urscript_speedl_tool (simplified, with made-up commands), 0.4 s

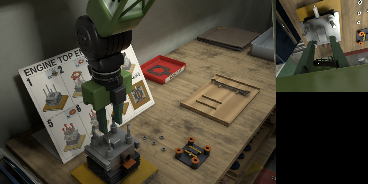R -72 436 525, 0 100 0, 69 0 72, 38. Base. Camera 614, -1 54 84, 100 1 0

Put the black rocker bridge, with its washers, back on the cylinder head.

speedl(in_tool([-0.067, 0.035, -0.086, 0.00, 0.00, 0.00]), a=5)
rq_move(28)
set_base([0.000, 0.000, 0.000])
